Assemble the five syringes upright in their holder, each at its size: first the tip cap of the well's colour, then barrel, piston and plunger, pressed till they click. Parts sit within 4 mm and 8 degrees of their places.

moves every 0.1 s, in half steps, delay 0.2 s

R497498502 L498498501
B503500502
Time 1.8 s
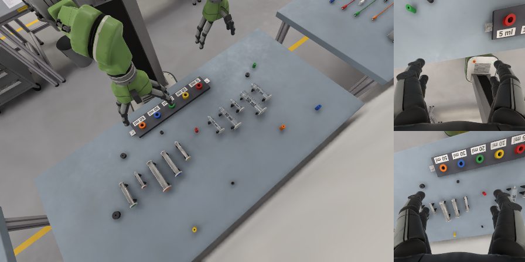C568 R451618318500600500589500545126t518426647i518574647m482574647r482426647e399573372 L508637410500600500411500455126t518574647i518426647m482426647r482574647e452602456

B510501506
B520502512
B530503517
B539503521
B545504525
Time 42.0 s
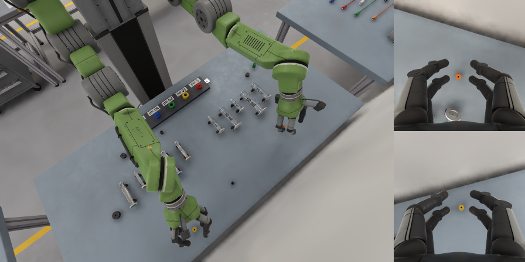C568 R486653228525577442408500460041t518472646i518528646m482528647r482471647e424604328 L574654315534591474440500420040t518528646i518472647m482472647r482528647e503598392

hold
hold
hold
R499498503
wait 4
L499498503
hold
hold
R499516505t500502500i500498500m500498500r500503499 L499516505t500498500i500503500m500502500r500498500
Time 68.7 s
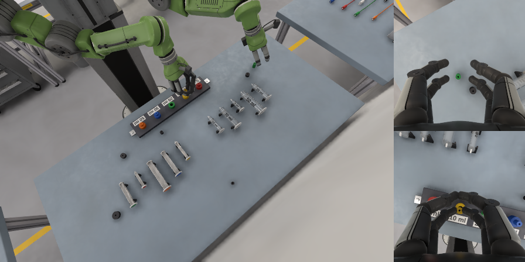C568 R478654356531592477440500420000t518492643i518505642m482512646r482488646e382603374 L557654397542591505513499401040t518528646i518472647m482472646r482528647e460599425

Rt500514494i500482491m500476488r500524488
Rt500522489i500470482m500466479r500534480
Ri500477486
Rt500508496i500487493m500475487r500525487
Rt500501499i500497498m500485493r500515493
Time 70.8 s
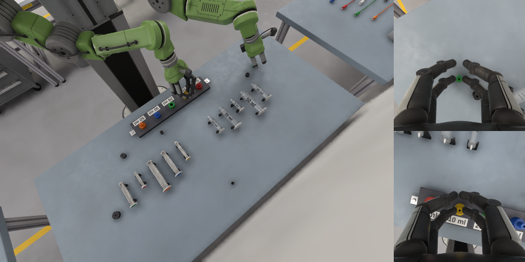C568 R478657355530592477439500420001t518491643i518507643m482512646r482488645e382603374 L557662397541591507514501401011t518513646i518486646m482485646r482514647e460601425

R497500499493500493500t500503499i500495498m500483492r500517492 L497500502t500488494i500517492m500523489r500477489
R493502504489500486500t500496501i500505502m500492497r500508497 Lt500482489i500526484m500531482r500469482
R490502506485500479500t500493502i500510504m500498499r500502499 Lt500487493i500518489m500526486r500474486
R486504508483500475500t500494502 Lt500495497i500508495m500517492r500483492
R488504507481500476500t500504499i500494498m500485494r500514494 Lt500502501i500498501m500507498r500493498
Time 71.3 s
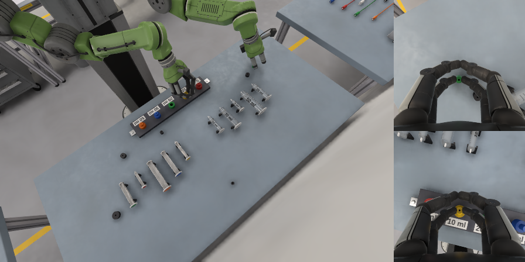C568 R478657355537588472439500420000t518491643i518506642m482512646r482488646e379605375 L557663397541591506514500401000t518506643i518496642m482488645r482511645e460601425

R490504506485500479500t500516493i500477488m500473486r500527486 Lt500506502i500492503m500502500r500498500
R491502505491500485500t500521489i500471482m500466480r500534480
R495502503t500514492i500481488m500470482r500531482 Lt500501500i500499501m500506498r500494498
Rt500507496i500490495m500478489r500522489 Lt500490495i500514493m500518491r500482491
Rt500499500i500500501m500488495r500513495 Lt500481490i500526485m500530483r500470483
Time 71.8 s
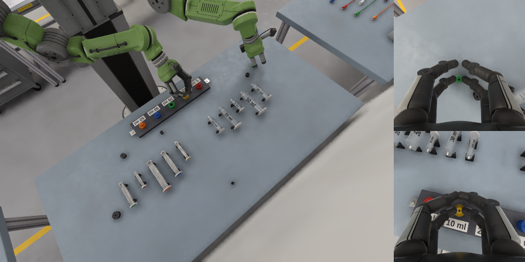C568 R476658357551577461439501420000t518493642i518504641m482511645r482488645e367609376 L556662397541591506514500401006t518512645i518490645m482487646r482512646e460601425

Rt500492503i500510504m500498500r500503500 Lt500482490i500525484m500533480r500467480
Lt500489495i500515492m500525487r500475487
R498498501499500498500t500499500i500502500m500491496r500509496 Lt500497498i500506497m500516493r500485493
Rt500513494i500484491m500477488r500523488 Lt500504501i500496502m500506498r500494498
Rt500522488i500471482m500466479r500534479 Lt500507502i500492503m500502500r500498500
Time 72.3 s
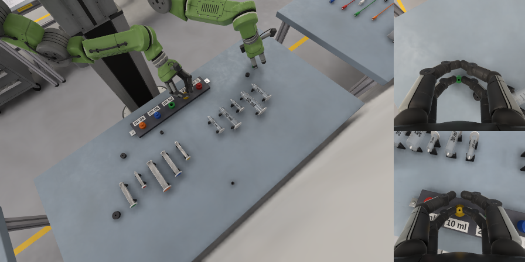C568 R476658357552576461439501420009t518486645i518511644m482513646r482487646e367610376 L557663397541591506514500401000t518507643i518496642m482488645r482511645e460601425

R497498499t500518491i500476486
Rt500509496i500487494m500474487r500525487 Lt500494497i500507496m500515493r500485493
Rt500502499i500496499m500484493r500516493 Lt500482492i500523487m500528485r500472485
Rt500495502i500505503m500493498r500507498 Lt500479489i500528483m500533480r500467480
Rt500493502i500509504m500497499r500502499 Lt500486493i500520488m500530483r500470483
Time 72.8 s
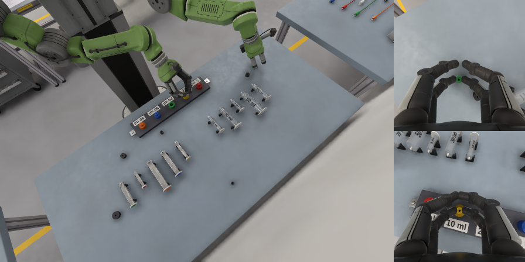C568 R476658357552576461439501420000t518493642i518504641m482511645r482488645e367610376 L556663397541591506514500401000t518509643i518494642m482488645r482511645e460601425

Rt500494502m500497499r500503499 Lt500494497i500511495m500521490r500479490
Rt500503499i500497498m500488495r500512495 Lt500501500i500501500m500512495r500488495
Rt500515493i500480489m500475487r500525487 Lt500507503i500491504m500502500r500498500
Rt500522489i500471482m500466479r500534479 Lt500507502
Rt500516492i500478487r500533480 Lt500501500i500499500m500508497r500492497
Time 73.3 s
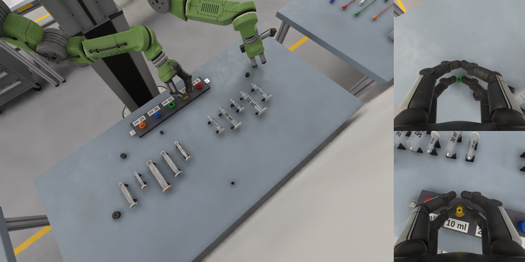C568 R476658357552576461439501420003t518490644i518508643m482512646r482488646e367610376 L557663397541591506514500401000t518509643i518495642m482487645r482511645e460601425

Rt500510495i500486493m500474486r500526486 Lt500488494i500516491m500522489r500478489
Rt500506497i500490495m500478489r500522489 Lt500478489i500529482m500534480r500467480
Rt500495501i500503501m500491496r500509496 Li500524485
Rt500485503i500517505m500506500r500495500 Lt500491495i500513493m500524487r500476487
Rt500482503i500521505m500510501r500490501 L497498499t500498499i500503499m500515494r500485493
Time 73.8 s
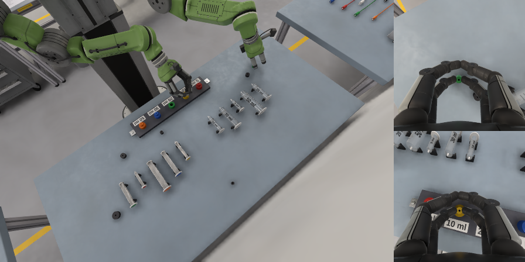C568 R476658357552576461439501420000t518493642i518504641m482511645r482488645e367610376 L557663397541591506514500401000t518507642i518497641m482488645r482511645e460601425

Rt500488502i500516504m500511501r500490501 Lt500505502i500494503m500505498r500495498
Rt500496501m500507501 Lt500507503i500491504m500502500r500498500
Ri500502501m500502501r500498501 L495490491500504500500t500506502r500498499
R498498501 L487474480501508502500t500493497i500509496m500517493r500483493
Rt500501500i500499500m500499500 L476466454502518503500t500481490i500525485m500530483r500471483
